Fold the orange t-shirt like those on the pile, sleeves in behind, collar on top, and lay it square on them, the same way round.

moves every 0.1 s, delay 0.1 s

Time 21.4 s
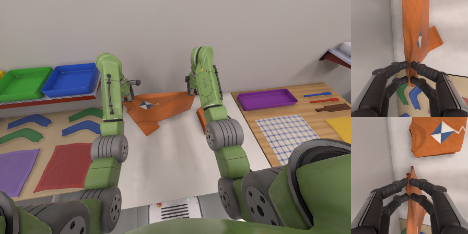C555 R524630394496596528514528405000t519491644i518507643m482509644r482493643e539594305 L435630382495596528514528405001t518509644i518492644m482492644r482508644e445607297 E492555

R499479509504500501500 L499479508504500500500t500478488
R499480508504500500500 L498480508504500501500
R499481508504500500500 L499481508504500501500
R499483507504500501500 L499482507504500500500i500532479
R499484507504500501500 L499483507504500500500
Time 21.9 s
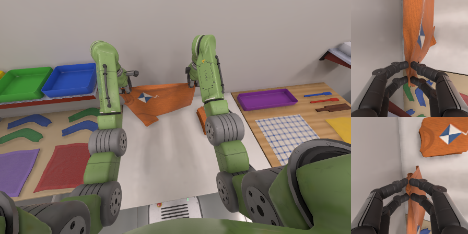C555 R523619400495594534514535407000t519491644i518507643m482509644r482493644e539590308 L435619387494594534513535407001t518509644i518492644m482492644r482508644e445602300 E492555

R499484507504500500500 L499484507504500501500
R499484506503500500500 L499485506504500501500
R499486506503500501500 L499486505503500500500
R499487505503500501500 L499487505503500500500
R500490503 L499490504
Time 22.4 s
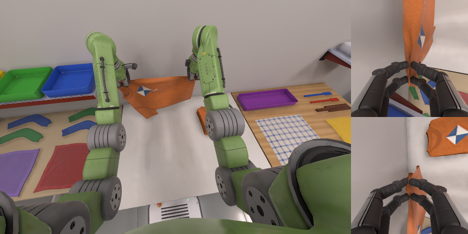C555 R523612404494592540513540409000t519491644i518507643m482509644r482493644e539587310 L434611391494591540513541410001t518509644i518492644m482491644r482508644e444598303 E492555

R500495501501500500500
L500498499
hold
hold
hold
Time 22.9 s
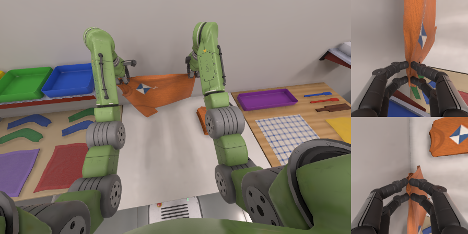C555 R523609405494591541513542410000t519491644i518507643m482509644r482492644e538586311 L434609393494591542513542410001t518509644i518492644m482491644r482508644e444597304 E492555

hold
hold
hold
hold
hold
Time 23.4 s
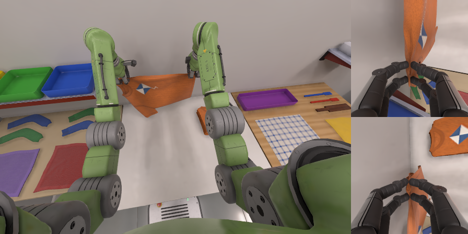C555 R523609405494591541513542410000t519491644i518507643m482509644r482492644e538586311 L434609393494591542513542410001t518509644i518492644m482491644r482508644e444597304 E492555

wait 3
R500499497 L500499498
R501501493 L501501494
R502503489 L501503489
R502505487 L502505486
R502504486 L502505486
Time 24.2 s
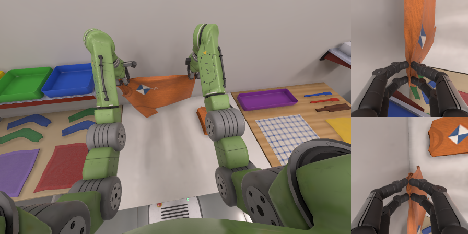C555 R523610403494591541513542410000t519491644i518507643m482509644r482492644e539588309 L434610391494591542513542410001t518509644i518492644m482491644r482508644e444598302 E492555

R502506486 L502506486
R502507486e501512490 L502507486
R502508485e501517492 L502507485e501505496
R502507484500500500500e500510498 L502508485e501509488
R502507484 L502508484
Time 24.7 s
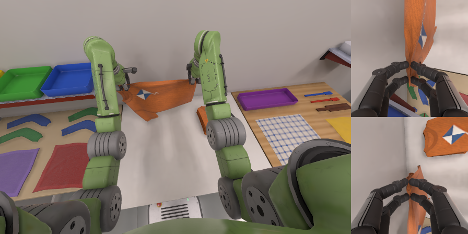C555 R524612397494591542513542410000t519491644i518507643m482509644r482492644e540592304 L435612384494591542513542410001t518509644i518492644m482491644r482508644e445602297 E492555

R502509483501500500500 L503509483501500500500
R502510483 L503510482
R503511483 L502511482
R503512483 L502512483
R503513483 L502512484
